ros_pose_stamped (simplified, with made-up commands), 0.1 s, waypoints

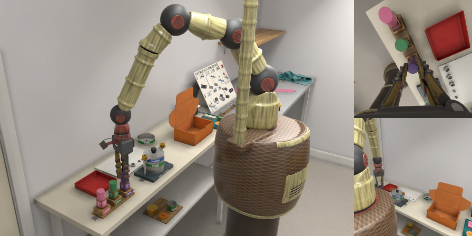R 335 482 102, 0 0 -100, 99 -10 0, 29. Base. Camera -751 1131 913, 69 -60 -40, -65 -76 1
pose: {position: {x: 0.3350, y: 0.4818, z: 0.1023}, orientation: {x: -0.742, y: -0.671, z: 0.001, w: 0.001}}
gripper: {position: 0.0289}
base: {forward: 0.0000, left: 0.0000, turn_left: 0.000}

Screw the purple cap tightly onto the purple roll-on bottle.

pose: {position: {x: 0.3344, y: 0.4808, z: 0.1023}, orientation: {x: -0.762, y: -0.647, z: 0.001, w: 0.000}}
gripper: {position: 0.0002}
base: {forward: 0.0000, left: 0.0002, turn_left: 0.000}
